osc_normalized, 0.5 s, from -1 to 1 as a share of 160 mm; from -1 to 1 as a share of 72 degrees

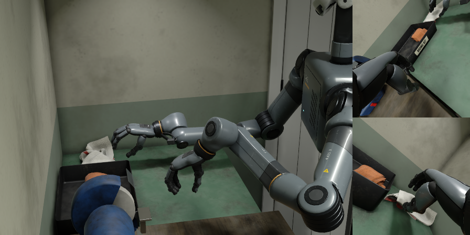R 749 -209 936, 64 10 -76, 75 10 65, 46, tips 17 15 123, 26 78 125, 6 78 124, -15 79 121. L 509 146 984, -1 0 -100, -97 23 1, 35, tips 17 -21 124, 26 -72 125, 6 -73 125, -15 -72 121. Base. Camera 480 1431 1732, 4 -92 -38, -100 -3 -2

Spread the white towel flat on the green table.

[0.062, 0.010, -0.113, 0.000, 0.000, 0.000, 0.04, 0.000, 0.000, 0.000, 0.000, 0.000, 0.000, 0.000, 0.000, 0.000, 0.000, 0.000, 0.000, 0.000, 0.000, 0.000, 0.000, 0.000, 0.000, 0.27, 0.000, 0.000, 0.000, 0.000, 0.000, 0.000, 0.000, 0.000, 0.000, 0.000, 0.000, 0.000, 0.000, 0.000, 0.000]
